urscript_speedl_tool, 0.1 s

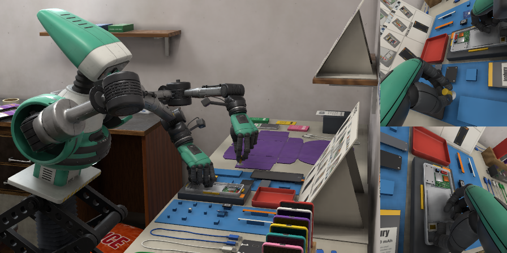R 23 593 1543, 0 100 0, 68 0 -73, 12, tips 17 28 107, 17 66 108, 6 44 74, -10 40 66, -21 39 60. L 151 540 1675, 0 100 0, -30 0 95, 5, tips 15 -36 125, 24 -56 126, 6 -56 125, -10 -43 57, -21 -41 52. Base. Camera 614, 0 25 97, 100 2 0

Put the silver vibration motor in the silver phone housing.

speedl(in_tool([-0.009, 0.004, -0.050, 0.00, 0.00, 0.00]), a=5) # right
rq_move(224) # right
set_thumb([0.000, 0.000, 0.000]) # right
set_index([0.000, 0.000, 0.000]) # right
set_middle([0.000, 0.000, 0.000]) # right
set_ring([0.000, 0.000, 0.000]) # right
set_little([0.000, 0.000, 0.000]) # right
speedl(in_tool([0.000, 0.000, 0.000, 0.00, 0.00, 0.00]), a=5) # left
rq_move(255) # left
set_thumb([0.000, 0.000, 0.000]) # left
set_index([0.000, 0.000, 0.000]) # left
set_middle([0.000, 0.000, 0.000]) # left
set_ring([0.000, 0.000, 0.000]) # left
set_little([0.000, 0.000, 0.000]) # left
set_base([0.000, 0.000, 0.00])
